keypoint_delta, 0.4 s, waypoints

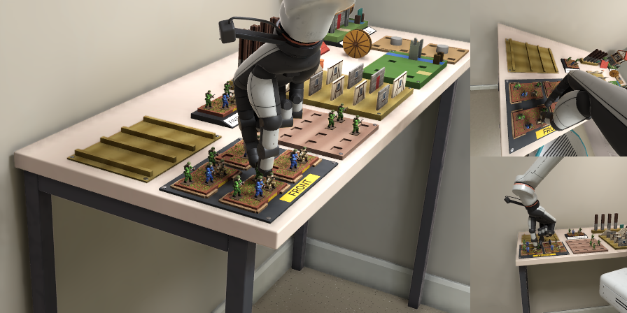R 58 457 1053, 5 99 -13, -33 14 93, 5, tips 21 48 177, 22 86 178, 9 62 100, -14 57 91, -30 55 82. Camera 501, 2 40 92, 100 -5 0

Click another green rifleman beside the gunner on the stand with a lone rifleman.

R505488484491506531489499531t500500500i500500500m499500504r500500503l500500502
